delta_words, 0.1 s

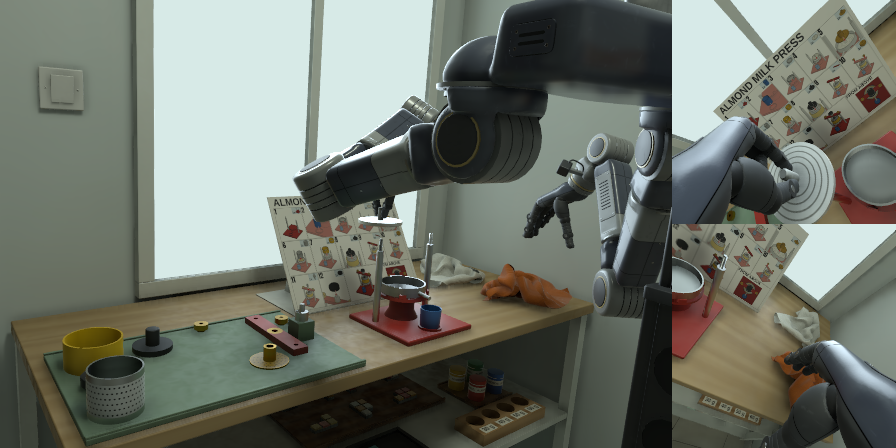R 504 230 1231, 0 100 0, -49 0 87, 96, tips 15 -12 123, 21 106 124, 4 106 125, -13 107 122, -28 104 102. L 110 184 1202, 0 100 -1, 55 0 -84, 2, tips 15 -34 124, 16 -57 126, 7 -45 62, -10 -43 56, -22 -42 51. Base. Camera 452, 1 18 98, 100 -6 0

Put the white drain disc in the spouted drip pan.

R right 0 L right 36 down 12 away 22 tipaway 0 close 1t502489497i502512496m500500500r500500500l500500500 B500500500
